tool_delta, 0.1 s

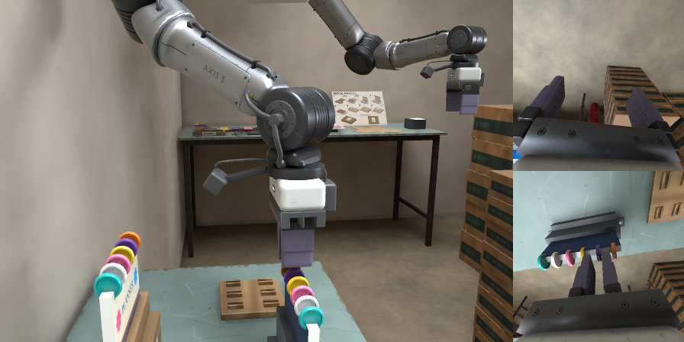R 48 221 530, 0 100 0, -10 0 99, 14. L 537 85 1172, 0 100 0, 9 0 100, 94. Base. Camera 387, 0 21 98, 100 1 0

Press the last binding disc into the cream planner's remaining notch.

R500500516 L500500500 B500500500
